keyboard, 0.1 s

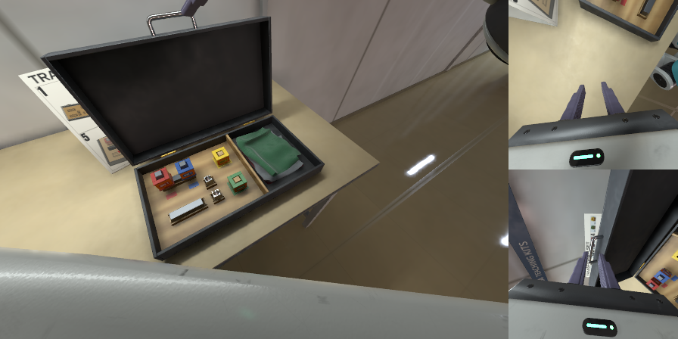R -141 78 481, -69 57 44, 32 79 -53, 26. L -472 284 97, 0 100 0, 87 0 -49, 40. Base. Head 6 54. Camera 1266, 0 81 58, 100 0 0

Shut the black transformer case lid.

R> a4 w2 L> a7 f1 s4 q1
